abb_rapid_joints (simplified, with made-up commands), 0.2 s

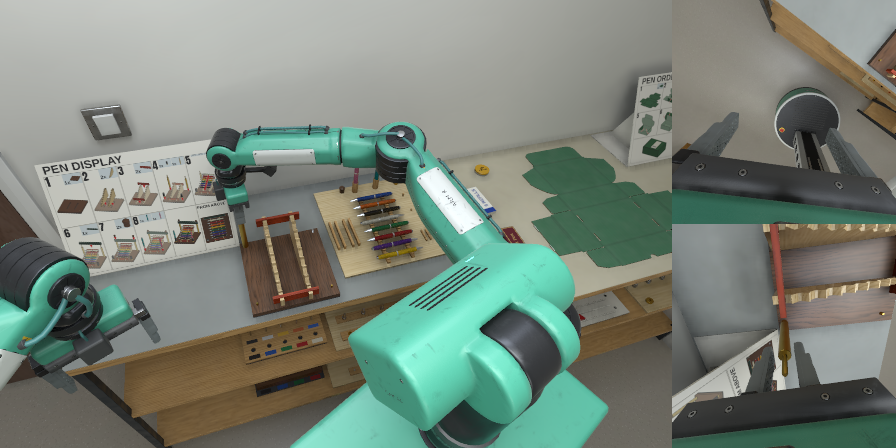R joints 100 14 -105 63 104 -83 155, 728 -69 145, 0 1 -100, -95 31 0, 26. L joints 121 62 -91 122 -63 104 -116, 426 284 331, 0 0 -100, 0 -100 0, 110. Torso joints 594. Camera 45 201 915, 50 -44 -75, -63 -78 4
T_ROB_R: MoveAbsJ [99.7,14.1,-104.7,63.4,104.0,-82.8,155.1], v10, fine, tool0;
T_ROB_R: g_MoveTo 25.6;
T_ROB_L: MoveAbsJ [121.1,61.9,-90.5,122.1,-62.9,104.5,-116.3], v10, fine, tool0;
T_ROB_L: g_MoveTo 110.0;
Set_torso [593.5];

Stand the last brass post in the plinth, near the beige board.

T_ROB_R: MoveAbsJ [102.5,17.5,-104.6,66.5,105.3,-84.7,150.7], v200, fine, tool0;
T_ROB_R: g_MoveTo 29.6;
T_ROB_L: MoveAbsJ [120.9,61.8,-90.6,122.3,-63.0,104.3,-116.2], v10, fine, tool0;
Set_torso [595.6];
